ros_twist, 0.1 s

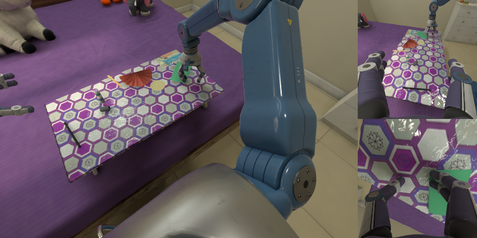R 560 -434 200, -8 -7 -99, 79 61 -11, 51, tips 0 -35 146, 12 33 147, -12 33 147. L 607 142 418, 14 -91 -38, -99 -16 1, 126, tips 0 75 145, 12 -74 147, -12 -74 147. Camera 130 -41 733, 43 -32 -84, -58 -81 1

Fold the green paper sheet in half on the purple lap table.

right_twist: {linear: {x: -0.002, y: -0.004, z: 0.022}, angular: {x: 0.00, y: 0.00, z: 0.00}}
right_gripper: {position: 0.052}
right_thumb: {thumb_x: 0.000, thumb_y: 0.000, thumb_z: 0.000}
right_index: {index_x: 0.000, index_y: 0.000, index_z: 0.000}
right_middle: {middle_x: 0.000, middle_y: 0.000, middle_z: 0.000}
left_twist: {linear: {x: 0.000, y: 0.000, z: 0.000}, angular: {x: 0.00, y: 0.00, z: 0.00}}
left_gripper: {position: 0.126}
left_thumb: {thumb_x: 0.000, thumb_y: 0.000, thumb_z: 0.000}
left_index: {index_x: 0.000, index_y: 0.000, index_z: 0.000}
left_middle: {middle_x: 0.000, middle_y: 0.000, middle_z: 0.000}
